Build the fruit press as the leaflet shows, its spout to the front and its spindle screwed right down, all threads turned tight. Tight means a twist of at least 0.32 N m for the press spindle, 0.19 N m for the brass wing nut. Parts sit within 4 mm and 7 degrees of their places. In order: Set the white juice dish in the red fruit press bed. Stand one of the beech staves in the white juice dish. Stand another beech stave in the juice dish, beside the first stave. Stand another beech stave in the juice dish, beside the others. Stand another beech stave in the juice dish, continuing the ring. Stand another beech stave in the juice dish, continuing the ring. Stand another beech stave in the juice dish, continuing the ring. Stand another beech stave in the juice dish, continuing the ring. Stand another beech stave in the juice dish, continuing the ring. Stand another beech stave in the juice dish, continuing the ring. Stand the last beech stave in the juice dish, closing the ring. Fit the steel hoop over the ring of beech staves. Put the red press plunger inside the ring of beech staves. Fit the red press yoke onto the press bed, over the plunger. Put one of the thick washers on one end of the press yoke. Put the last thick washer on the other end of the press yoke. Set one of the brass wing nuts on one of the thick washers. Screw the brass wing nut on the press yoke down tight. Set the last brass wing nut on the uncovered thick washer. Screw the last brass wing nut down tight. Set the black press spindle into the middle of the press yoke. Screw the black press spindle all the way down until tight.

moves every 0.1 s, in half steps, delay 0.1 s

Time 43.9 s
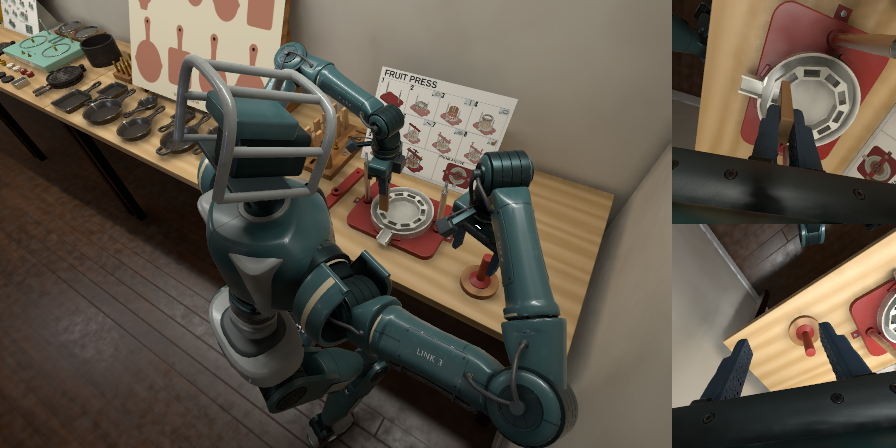C550 R551654351500600500440500580068e546627281 L518687426499600500549501587011e466622479

L526532482500514498500
L514516490
L505506497498502500500
hold
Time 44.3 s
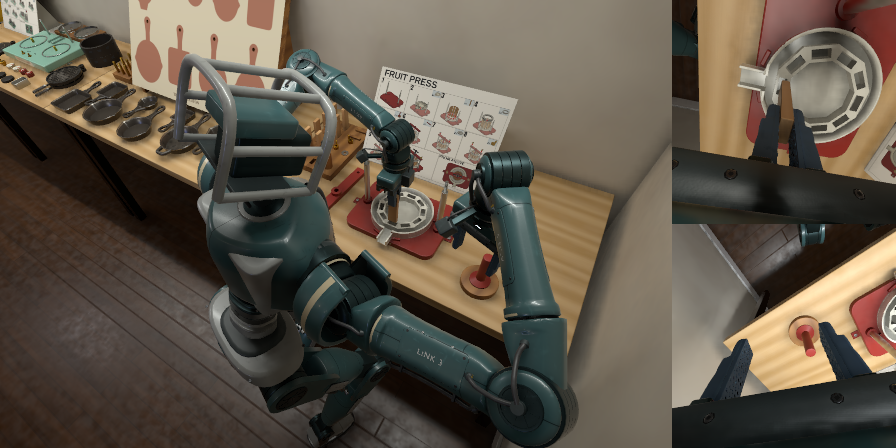C550 R551654351500600500440500580068e546627281 L521691424500600500555500584011e470624477

L500498500500500500500
hold
L496496499
L494496497
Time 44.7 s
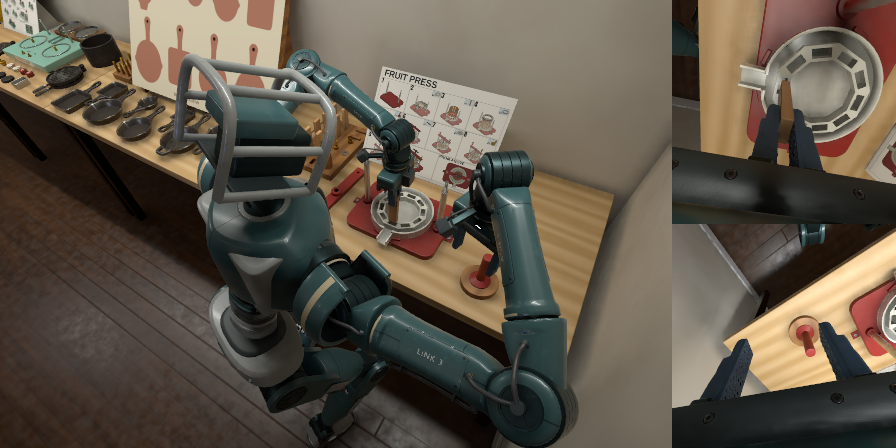C550 R551654351500600500440500580068e546627281 L521691424500600500555500584011e470623477

L496498497
L498506500
L500516500
L500524500
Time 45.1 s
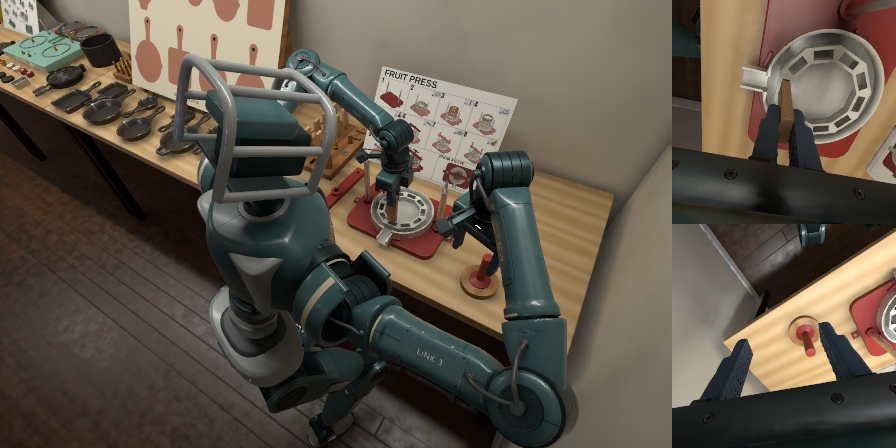C550 R550654351500600500440500580068e546627281 L521692423500600500555500584011e470624477

L500526500
L500522500
L498514502
L498506500
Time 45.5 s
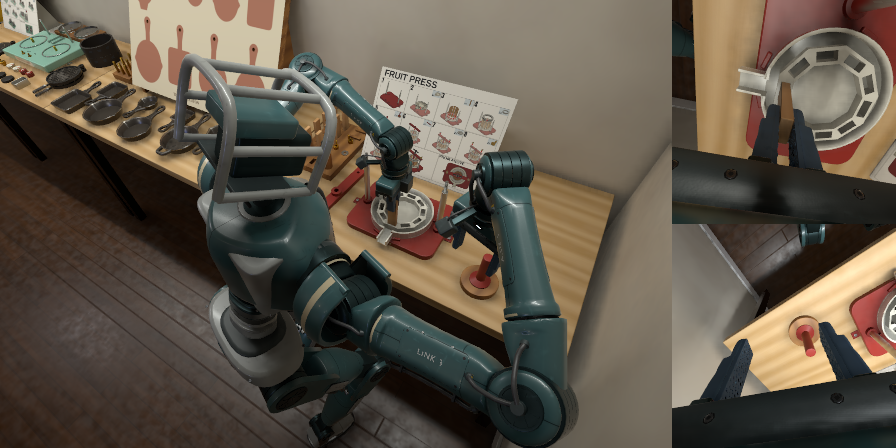C550 R551654351500600500440500580068e546627281 L521696423500600499555500584011e471626478

L498502500502500502500
hold
L498500502502500502515
L498500502
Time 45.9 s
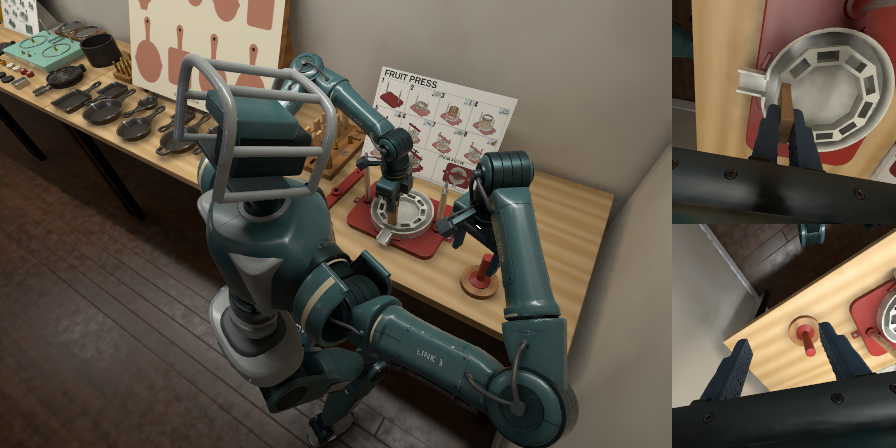C550 R551654351500600500440500580068e546627281 L521697423500600500555500584016e471626477

hold
hold
L500496500
L502478500498500500500
